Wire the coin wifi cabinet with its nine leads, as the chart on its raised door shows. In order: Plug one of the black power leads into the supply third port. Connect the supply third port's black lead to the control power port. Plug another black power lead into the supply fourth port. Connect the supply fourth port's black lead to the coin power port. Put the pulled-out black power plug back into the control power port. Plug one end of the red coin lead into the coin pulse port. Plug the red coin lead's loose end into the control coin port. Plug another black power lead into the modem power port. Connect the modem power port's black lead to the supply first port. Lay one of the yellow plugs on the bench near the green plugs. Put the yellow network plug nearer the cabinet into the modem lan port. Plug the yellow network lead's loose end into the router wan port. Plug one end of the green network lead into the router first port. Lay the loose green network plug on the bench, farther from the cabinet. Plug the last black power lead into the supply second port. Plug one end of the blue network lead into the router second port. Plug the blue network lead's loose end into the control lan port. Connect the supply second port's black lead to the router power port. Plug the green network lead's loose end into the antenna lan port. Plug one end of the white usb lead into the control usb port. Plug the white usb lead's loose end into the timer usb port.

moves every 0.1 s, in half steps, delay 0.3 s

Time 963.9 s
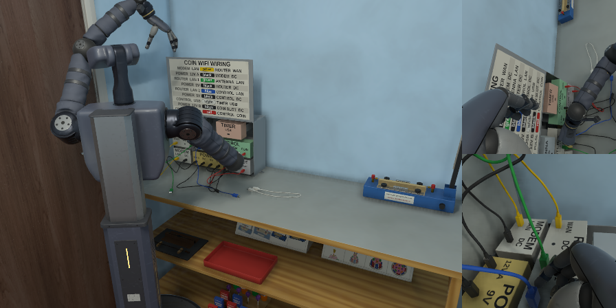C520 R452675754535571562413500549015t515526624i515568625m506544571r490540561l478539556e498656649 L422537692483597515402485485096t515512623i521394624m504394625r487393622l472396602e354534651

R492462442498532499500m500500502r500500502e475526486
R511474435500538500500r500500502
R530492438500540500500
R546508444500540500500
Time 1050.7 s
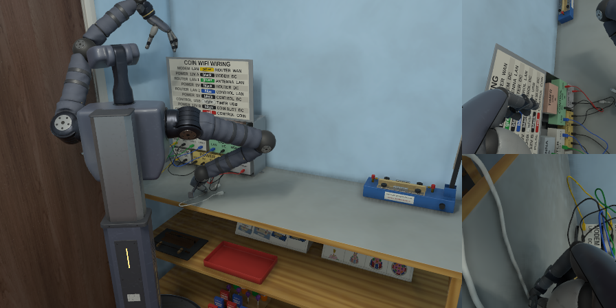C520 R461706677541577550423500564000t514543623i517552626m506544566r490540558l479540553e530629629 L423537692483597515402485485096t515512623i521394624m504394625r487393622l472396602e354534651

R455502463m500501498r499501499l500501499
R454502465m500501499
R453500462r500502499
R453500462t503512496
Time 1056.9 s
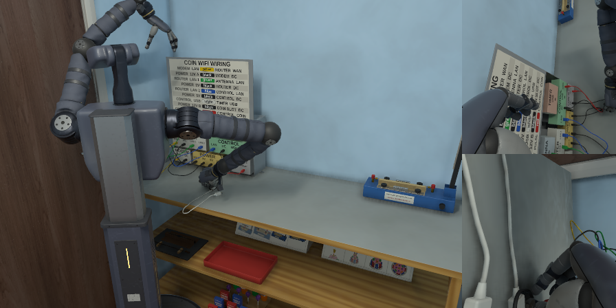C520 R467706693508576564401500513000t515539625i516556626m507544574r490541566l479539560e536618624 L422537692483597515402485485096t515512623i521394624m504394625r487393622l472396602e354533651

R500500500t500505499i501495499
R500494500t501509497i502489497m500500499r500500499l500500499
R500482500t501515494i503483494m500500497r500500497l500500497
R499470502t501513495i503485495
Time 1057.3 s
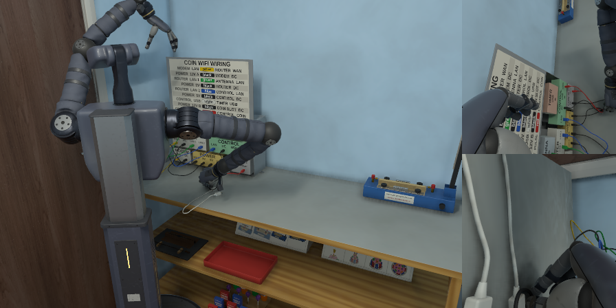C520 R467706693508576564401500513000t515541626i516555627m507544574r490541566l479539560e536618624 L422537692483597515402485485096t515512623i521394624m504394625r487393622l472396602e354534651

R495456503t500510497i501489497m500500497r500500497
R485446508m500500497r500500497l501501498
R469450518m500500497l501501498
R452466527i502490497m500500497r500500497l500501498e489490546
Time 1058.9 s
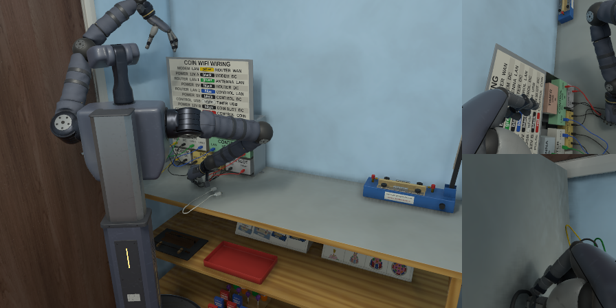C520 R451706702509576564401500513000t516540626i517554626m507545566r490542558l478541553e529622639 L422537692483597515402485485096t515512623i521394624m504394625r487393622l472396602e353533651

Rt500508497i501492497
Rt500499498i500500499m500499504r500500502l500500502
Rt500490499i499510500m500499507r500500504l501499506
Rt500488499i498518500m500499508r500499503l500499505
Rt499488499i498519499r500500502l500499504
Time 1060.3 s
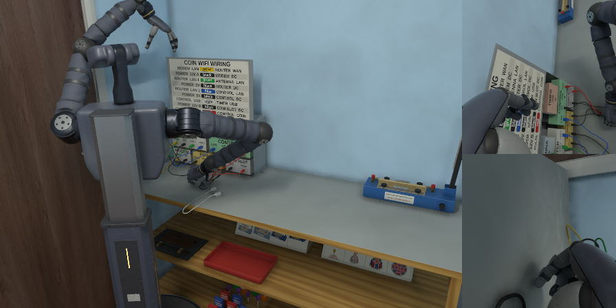C520 R451706702509576564401500513015t515526625i515568625m507543574r490541565l479539560e529622639 L422537692483597515402485485096t515512623i521394624m504394625r487393622l472396602e353533651

R497442473
R497440473
R497454479
R498472487
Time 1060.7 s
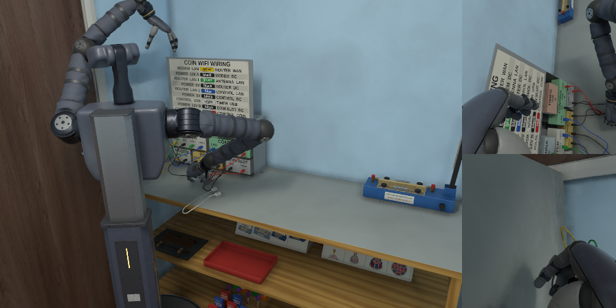C520 R451698699508576564401500513015t515526625i515568625m507543574r490540566l479539560e532616637 L422537692483597515402485485096t515512623i521394624m504394625r487393622l472396602e353533651

R497486495
hold
hold
hold
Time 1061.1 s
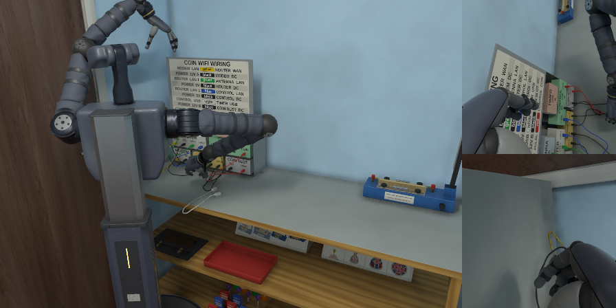C520 R450690695509576564401500513015t515526625i515568625m507543574r490540566l479539560e533612634 L422537692483597515402485485096t515512623i521394624m504394625r487393622l472396602e353533651

R508500494
R520500489
R538498477500510497500
R552496468500520494500
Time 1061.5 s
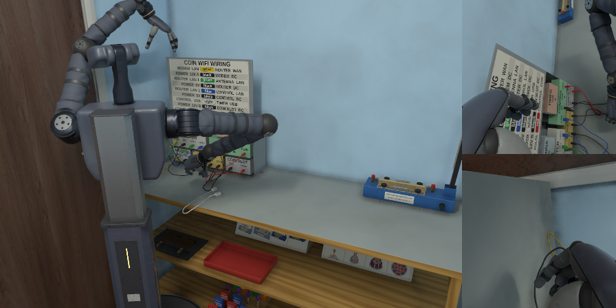C520 R451690695509576564401500513015t515526625i515568625m507543574r490540566l479539560e534612633 L422537692483597515402485485096t515512623i521394624m504394625r487393622l472396602e353533651

R557486462502530491500
R556482464504536493500
R546494471508538497500
R537508482511534502500
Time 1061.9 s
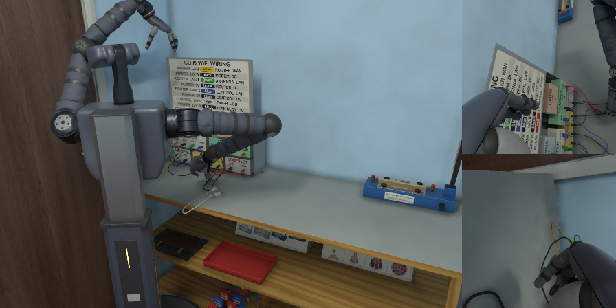C520 R463688687522575562405504529015t515526625i515568625m507543574r490540566l479539560e537609623 L423537692483597515402485485096t515512623i521394624m504394625r487393622l472396602e353533651

R522518493510526504500
R508522499507516501500
R499514502
R499506502
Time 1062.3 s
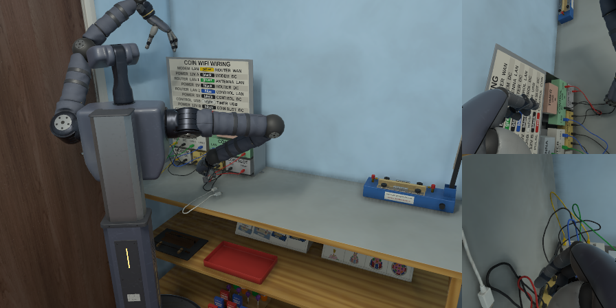C520 R470689684534572561413501549015t515526625i515568625m507543574r490540566l479539560e538610619 L422537692483597515402485485096t515512623i521394624m504394625r487393622l472396602e353533651

R500500500500500500500
hold
R500500500t500501500
R500506500500502500500t501506499i501495499m500500499r500500499l500500499e498500511
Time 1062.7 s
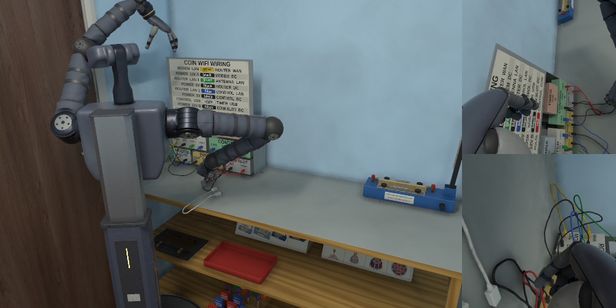C520 R470691684536571561414500551015t515526625i515568625m507543574r490540566l479539560e537612621 L422537692483597515402485485096t515512623i521394624m504394625r487393622l472396602e353533651

R500514500500506500500t500502500i500498500m499500500r500501500l500500499
R502530501500510500500t500505499i500495499m500500499r500500499
R502544501500514500500t500499500i499501500m500500501r500500501l500500501
R502548501500516500500l500500501
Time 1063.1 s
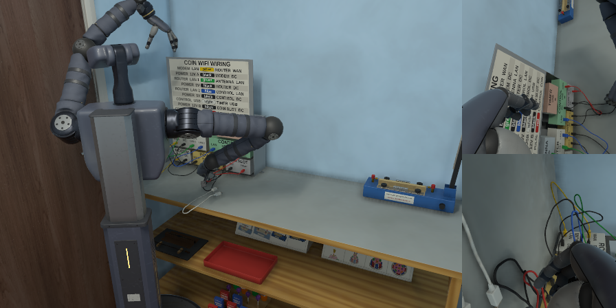C520 R470692684537571560415500553010t515529624i516565625m506543574r490540566l479539559e537612623 L422537692483597515402485485096t515512623i521394624m504394625r487393622l472396602e354533651

R502544501500516500500
R502532501501512498500i500500501
R502522501501508498500
R502512501500506500500
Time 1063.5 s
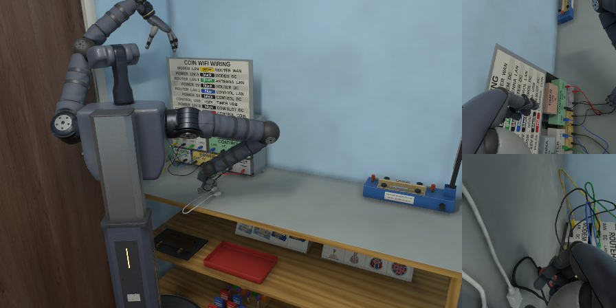C520 R471702684543571556421500562011t515529624i515566625m507543575r490540566l478539560e534620629 L422537692483597515402485485096t515512623i521394624m504394625r487393622l472396602e354533651

R502506501
R504502498
R508500494
R509500489
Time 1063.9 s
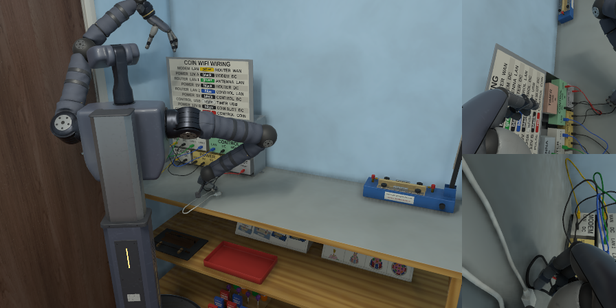C520 R471705685546571554424500565011t515528624i515566626m506543575r490540566l478539560e532623631 L422537692483597515402485485096t515512623i521394624m504394625r487393622l472396602e354533651

R509500489
R508500491
R508500494
R507500495
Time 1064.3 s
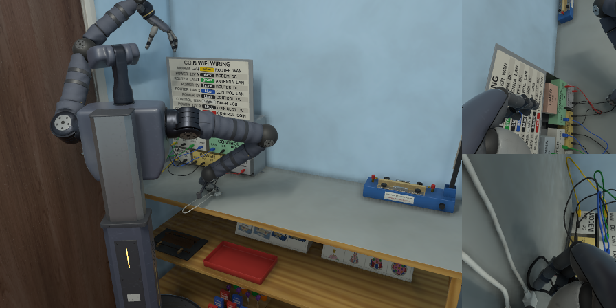C520 R473705683546571554424500565011t515528624i515566626m506543575r490540566l478539560e533622629 L422537692483597515402485485096t515512623i521394624m504394625r487393622l472396602e354533651

R505500497
R503502497
R500506500
R498506499
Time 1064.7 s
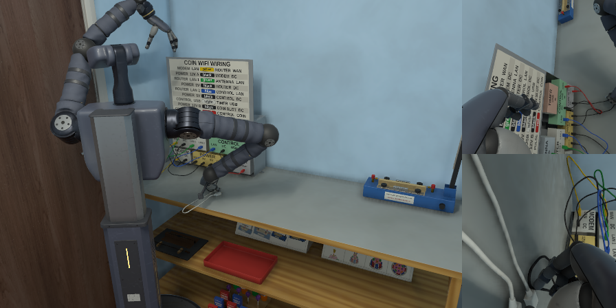C520 R475705682546571554424500565011t515528624i515566626m506543575r490540566l478539560e534621627 L422537692483597515402485485096t515512623i521394624m504394625r487393622l472396602e354533651

R500504500
hold
Rt501499501
hold
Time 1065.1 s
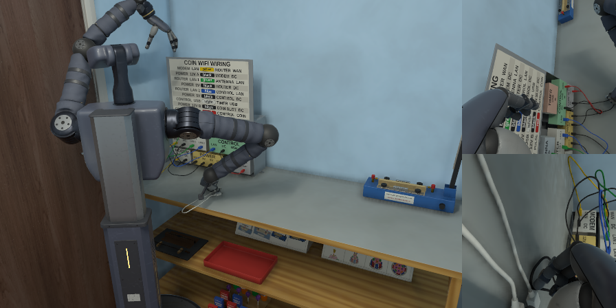C520 R475706682546571554424500565011t515528624i515566626m506543575r490540566l478539560e534621627 L422537692483597515402485485096t515512623i521394624m504394625r487393622l472396602e354533651

Rt500499500i500500499
hold
hold
hold
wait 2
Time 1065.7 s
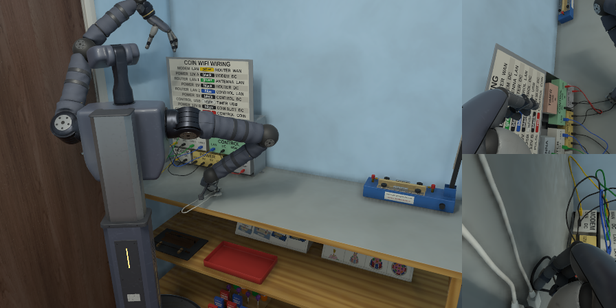C520 R475706682546571554424500565012t515527624i515566625m506543575r490540566l478539560e534621628 L422537692483597515402485485096t515512623i521394624m504394625r487393622l472396602e354533651

R498496499
R500492500
R505492510500504500500
R507496519500506500500
R505500515500504500500
Rt500501500
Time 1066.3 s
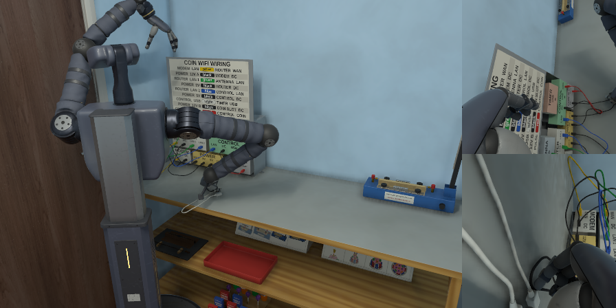C520 R475705682546571554424500566012t515527624i515566625m506543575r490540566l478539560e534621627 L422537692483597515402485485096t515512623i521394624m504394625r487393622l472396602e354533651

R500502500
hold
hold
hold
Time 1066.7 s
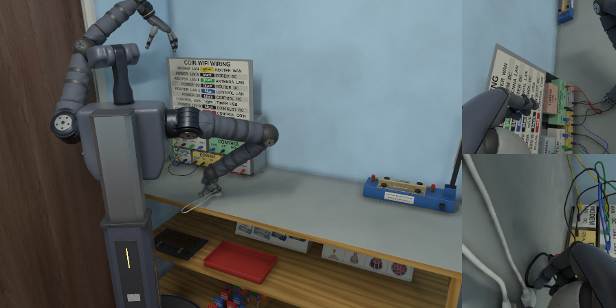C520 R476705684548571552426500568012t515528624i515566625m506543575r490540566l478539560e534621628 L422537692483597515402485485096t515512623i521394624m504394625r487393622l472396602e354533651

Rt500504500i500498500
hold
Rt500504500i500497500
Rt500504500i500497500
Rt500504500i500497500
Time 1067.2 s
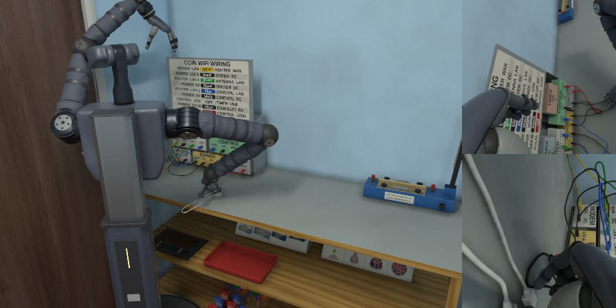C520 R476705684548571552426500567009t515530624i515565625m506543575r490540566l478539560e534621628 L422537692483597515402485485096t515512623i521394624m504394625r487393622l472396602e354533651

Rt500499500i500497500
Ri500496500
Rt500504499i500498499m500500499r500500499l501500499
R500502500t501510498i501494498m500500497r500500498l501500498
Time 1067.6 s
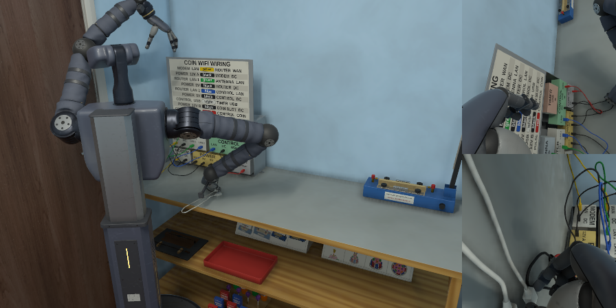C520 R476705684548571552426500567005t515533625i515563625m506543575r490540566l478539560e534621628 L422537692483597515402485485096t515512623i521394624m504394625r487393622l472396602e354533651

Rt502515496i502490496r500500497l501500497
Rt502514496i502489497m500500497r500500497
Rm500500497r500500497l501500497
Rm500500497r500500497
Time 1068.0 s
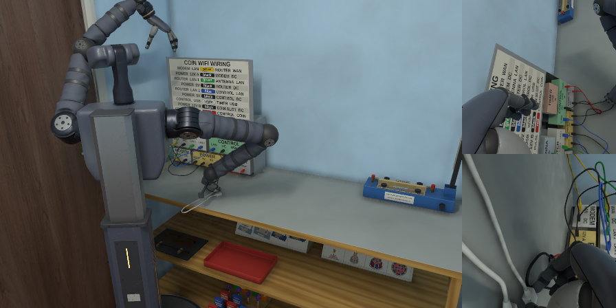C520 R476705684548571552426500568003t515534624i516561625m507543572r490540565l479539558e534621628 L422537692483597515402485485096t515512623i521394624m504394625r487393622l472396602e354533651

Rm500500497r500500497l500500498
Rt502514496i502489496m500500497r500500497l500500498
R500500500
Rm500500497r500501497l500501498
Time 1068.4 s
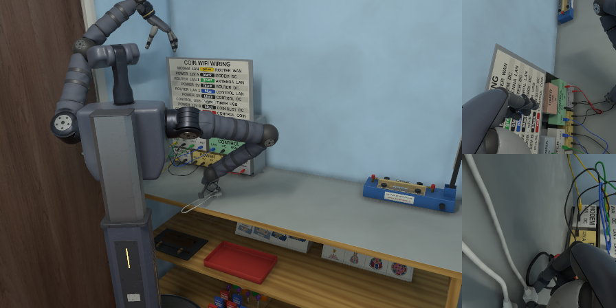C520 R476705684548571552426500567003t515535624i516561625m507543569r490540561l479539555e534621628 L422537692483597515402485485096t515512623i521394624m504394625r487393622l472396602e354533651

R500494500
R497488500m500500497l500501498
R490478494500498500500
R476470485500494500500i501488496m500501498r500501499l500501499
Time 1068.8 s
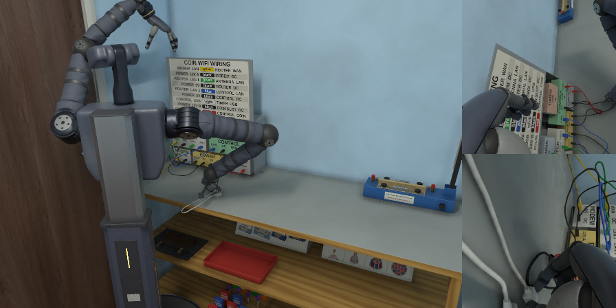C520 R476705684548571552426500567002t515535624i516561625m507544566r490540558l479540553e534621628 L422537692483597515402485485096t515512623i521394624m504394625r487393622l472396602e354533651

R451476468500490500500e495506512
R432488454500486500500e487522524
R430502455500486500500r499501499
R442514463500488500500
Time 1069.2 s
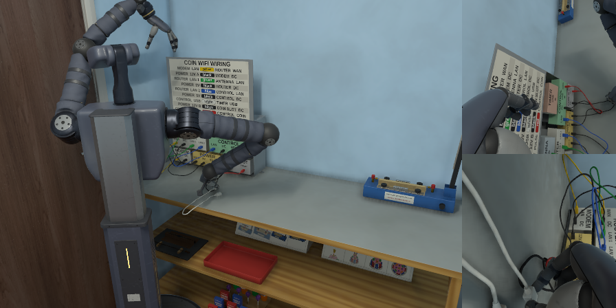C520 R472700682546571554424500565002t515536624i516561625m507544563r490541557l478541551e534620628 L422537692483597515402485485096t515512623i521394624m504394625r487393622l472396602e354533651

R463524476500492500500
R484526488500496500500
R494520498500498500500
R498512499
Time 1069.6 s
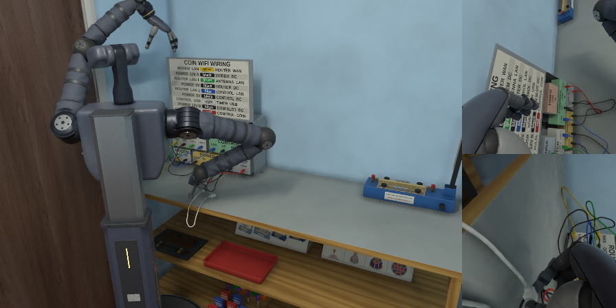C520 R459702673541571558418500558002t515535624i516561625m507545563r490542556l478541551e530628633 L422537692483597515402485485096t515512623i521394624m504394625r487393622l472396602e354533651

hold
hold
hold
R500500500
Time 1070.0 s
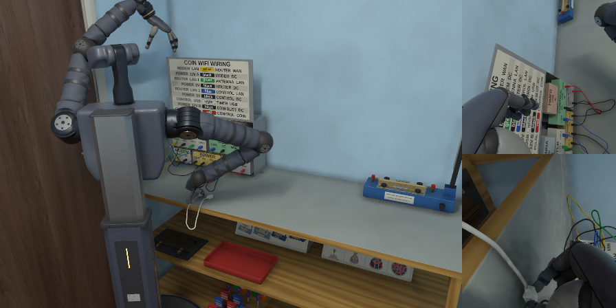C520 R458705673540571558418500557002t515535624i516561625m507545563r490542556l478541551e529630633 L422537692483597515402485485096t515512623i521394624m504394625r487393622l472396602e354533651

Rt501506498i501494498
Rt500501500i500499500
Rt500498500i500501500
Rt500497500i500503500
Rt500497500i500504500
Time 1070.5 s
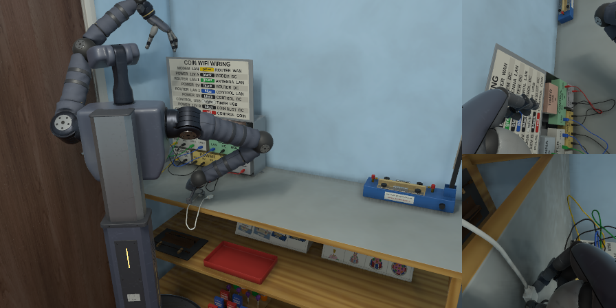C520 R458705673540571558418500557003t515535624i516562625m507545563r490542556l478541551e529630633 L422537692483597515402485485096t515512623i521394624m504394625r487393622l472396602e354533651

Rt500491500i500508500m500500502r500499502l500500502
Ri499505500m500500506r501497503l500499504
Rm500498507r500499506l500499503
Rm500499507r500499504l501498505
